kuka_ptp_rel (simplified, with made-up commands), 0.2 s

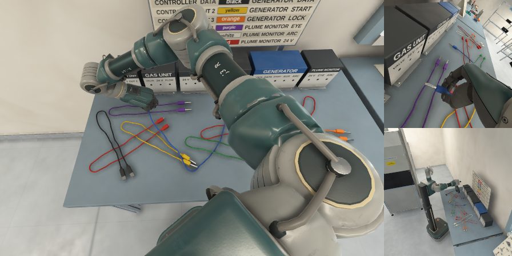R joints 86 19 -116 70 -93 103 0, 551 -165 871, 7 -11 -99, -57 -82 5, 7, tips 14 33 124, 24 56 126, 7 55 125, -10 42 56, -22 41 51. Torso joints 736. Base. Head -37 60. Camera 108 -42 1440, 39 -30 -87, -61 -79 0

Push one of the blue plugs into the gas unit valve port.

PTP_REL {A1 -0.22, A2 -0.24, A3 -0.02, A4 -0.45, A5 -0.08, A6 -0.10, A7 -0.14}
GRIP(0.0)
